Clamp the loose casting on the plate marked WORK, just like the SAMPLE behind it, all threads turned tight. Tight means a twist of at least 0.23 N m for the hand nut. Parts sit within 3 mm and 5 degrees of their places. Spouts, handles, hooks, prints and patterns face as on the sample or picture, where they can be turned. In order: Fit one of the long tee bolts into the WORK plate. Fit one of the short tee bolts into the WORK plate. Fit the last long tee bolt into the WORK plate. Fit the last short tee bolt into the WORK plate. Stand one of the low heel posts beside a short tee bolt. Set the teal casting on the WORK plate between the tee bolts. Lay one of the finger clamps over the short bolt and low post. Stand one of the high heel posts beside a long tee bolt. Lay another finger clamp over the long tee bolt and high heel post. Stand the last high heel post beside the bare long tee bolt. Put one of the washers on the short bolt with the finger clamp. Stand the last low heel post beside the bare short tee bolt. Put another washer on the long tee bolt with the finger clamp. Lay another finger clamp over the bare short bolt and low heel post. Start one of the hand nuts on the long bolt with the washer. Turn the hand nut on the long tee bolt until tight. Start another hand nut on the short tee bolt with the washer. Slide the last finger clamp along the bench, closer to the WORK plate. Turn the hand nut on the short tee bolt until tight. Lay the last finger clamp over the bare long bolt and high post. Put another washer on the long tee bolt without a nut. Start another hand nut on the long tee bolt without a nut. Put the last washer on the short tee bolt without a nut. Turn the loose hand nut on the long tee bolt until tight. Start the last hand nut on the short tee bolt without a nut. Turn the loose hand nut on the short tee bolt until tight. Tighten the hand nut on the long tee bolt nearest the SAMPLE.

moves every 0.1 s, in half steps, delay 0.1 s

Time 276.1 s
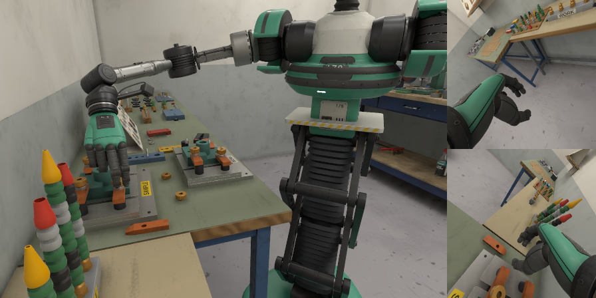C520 R445561390501600500537500407038t515520624i523573625m506573625r490540566l479539560e468504486 L610561317500600500532500595038t515480624i524427625m506427625r490460566l478461559e687489385

hold
hold
R489512505500502500500
R477528508500504500500
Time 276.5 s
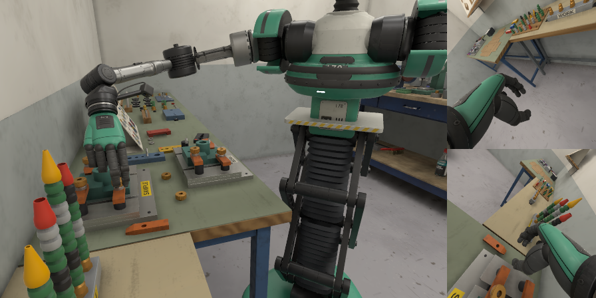C520 R445561390501600500536500407038t515520624i523573625m506573625r490540566l479539560e468504486 L609561317500600500532500595038t515480624i524427625m506427625r490460566l478461559e687489385

R472548508500508500500
R475562509501510502500
R484556505499508503500
R496542500498506501500
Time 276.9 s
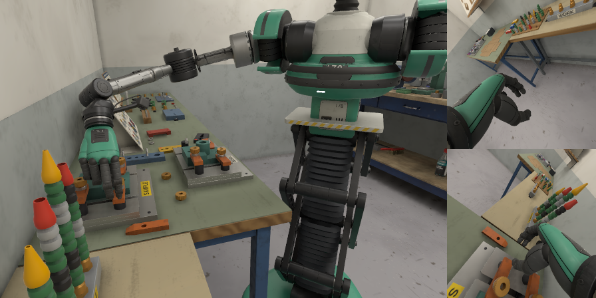C520 R440572392500600501531501405038t515520624i523573625m506573625r490540566l479539560e469508485 L609561317500600500532500595038t515480624i524427625m506427625r490460566l478461559e687489385

R500526500
R501522502
R499524503
hold
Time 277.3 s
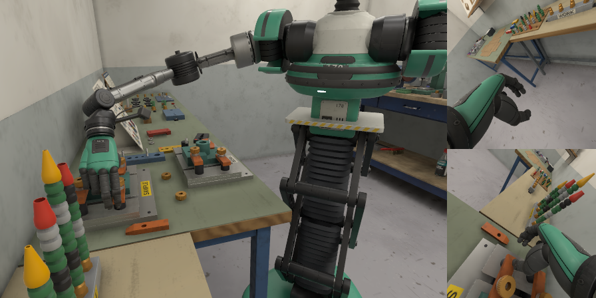C520 R439575392500600500529500404039t514520624i523573625m506573625r490540566l479539560e469509484 L610561317500600500532500595038t515480624i524427625m506427625r490460566l478461559e687489385

R498524501t501501501
hold
hold
R499510503
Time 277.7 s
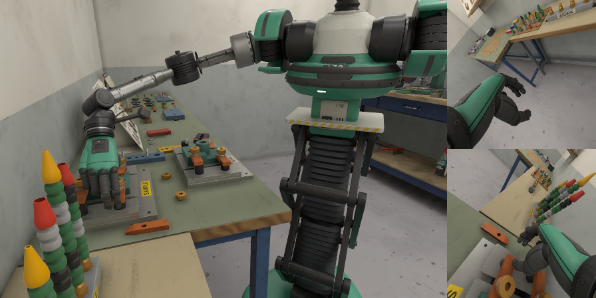C520 R439575392499600501529501404039t515520624i523573625m506573625r490540566l479539560e469509484 L610561317500600500532500595038t515480624i524427625m506427625r490460566l478461559e687489385

R501494502
R506466498
R519440497
R553446490500502500500e494474523
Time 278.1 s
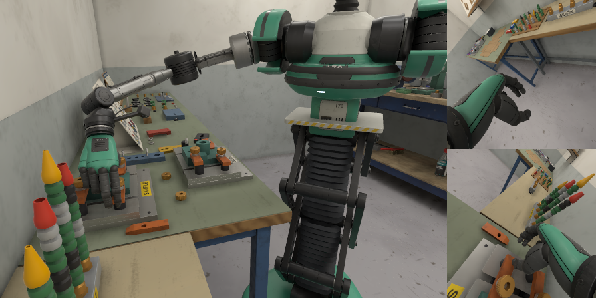C520 R440572392500600501529501404038t515521625i523573625m506573625r490540566l479539560e469508486 L609561317500600500532500595038t515480624i524427625m506427625r490460566l478461559e687489385

R582474483500504500500e495480522
R581520481499506498500
R562558486499506498500
R535568492499504498500
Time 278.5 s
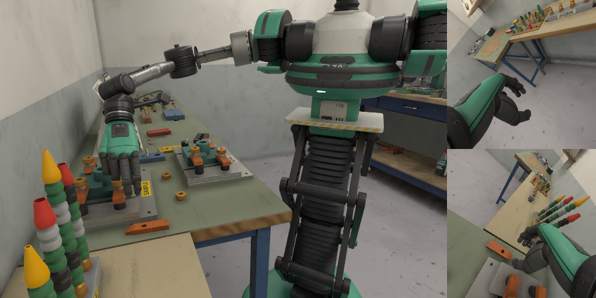C520 R455569388500600500526500403038t515521625i523573625m506573625r490540566l479539560e468506490 L610561317500600500532500595038t515480624i524427625m506427625r490460566l478461559e687489385

R512558497499504498500
R500538500500502500500
R498520501
R500510500
